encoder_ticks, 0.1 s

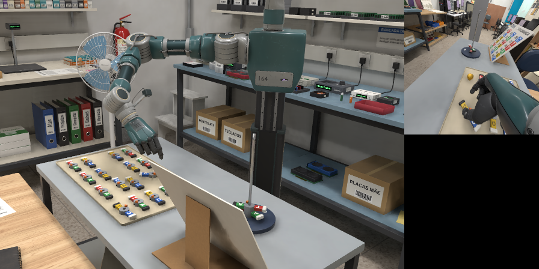R joints 72 89 -97 98 135 -55 -53, 383 -338 942, -29 29 -91, 70 71 0, 24, tips 15 20 125, 15 74 126, 7 44 74, -10 40 66, -21 39 59. Torso joints 762. Base. Camera 1581 106 1457, -92 -22 -33, -24 97 2
2868,3057,942,3159,3583,1427,1441,24,15,20,125,15,74,126,7,44,74,-10,40,66,-21,39,59,762,0,0,2048

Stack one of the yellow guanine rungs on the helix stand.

2864,3022,956,3037,3593,1214,1244,25,15,20,125,15,73,126,7,44,74,-10,41,65,-21,40,59,762,0,0,2048
